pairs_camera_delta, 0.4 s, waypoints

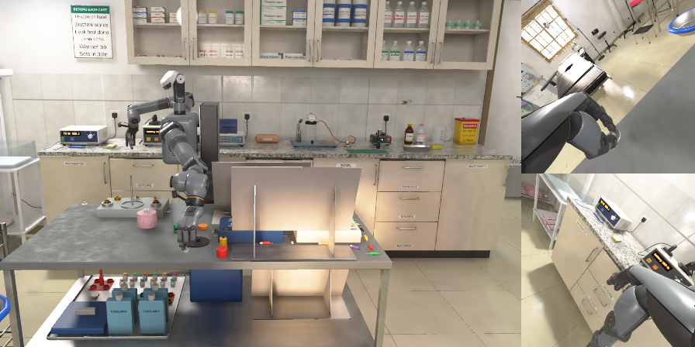R -841 -178 2808, 0 97 24, -43 -21 88, 96, tips 17 -13 122, 29 106 123, 6 107 125, -18 107 121. L -260 250 1517, -1 97 25, 14 -25 96, 0, tips 17 -36 123, 24 -55 124, 6 -44 68, -13 -41 61. Base. Camera 656, 2 -97 -24

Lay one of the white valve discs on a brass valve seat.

R: position x=+0 y=+0 z=+1 | L: position x=-131 y=-36 z=+11 rotation rx=-0.1 ry=+11.7 rz=+2.9 grip=+1 thumb thumb_x=+1 thumb_y=-3 thumb_z=-1 index index_x=+0 index_y=+4 index_z=-1 middle middle_x=+0 middle_y=+0 middle_z=+1 ring ring_x=+0 ring_y=+0 ring_z=+0 | base forward=+0 left=+0 turn_left=+0.0
